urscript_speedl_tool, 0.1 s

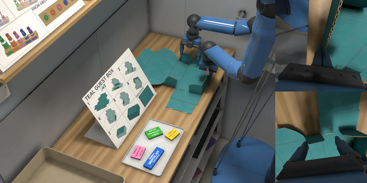R 229 1227 1700, -5 100 3, 92 6 -40, 90. L 317 1272 1550, 9 98 18, -91 1 42, 7. Base. Camera 1309, -4 66 75, 100 6 0

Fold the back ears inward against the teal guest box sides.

speedl(in_tool([0.000, 0.076, -0.029, -0.08, 0.01, 0.00]), a=5) # right
rq_move(15) # right
speedl(in_tool([0.000, 0.000, 0.000, 0.00, 0.00, 0.00]), a=5) # left
rq_move(255) # left
set_base([0.000, 0.000, 0.00])
